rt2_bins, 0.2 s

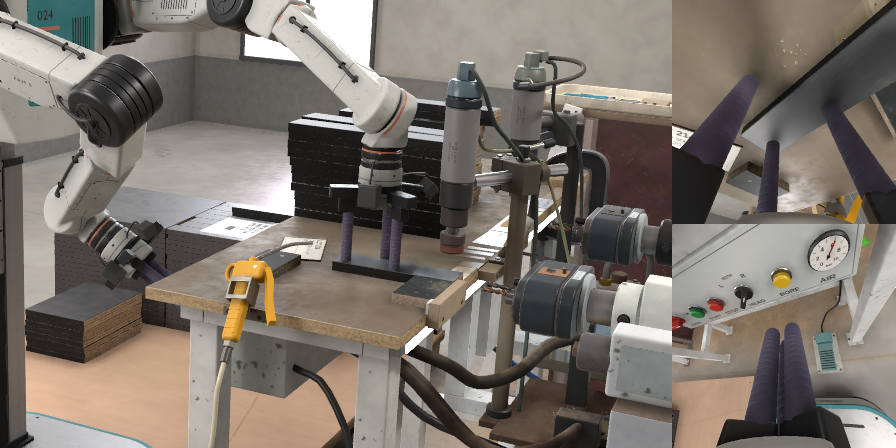R 403 -31 709, 80 19 -57, 39 -88 25, 9. L 757 -31 834, 0 0 -100, 87 -49 0, 78. Camera 1363 -1640 1346, -38 89 -25, 91 40 5

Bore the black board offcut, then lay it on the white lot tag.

0 128 128 128 128 128 128 255 125 130 130 128 128 128 104
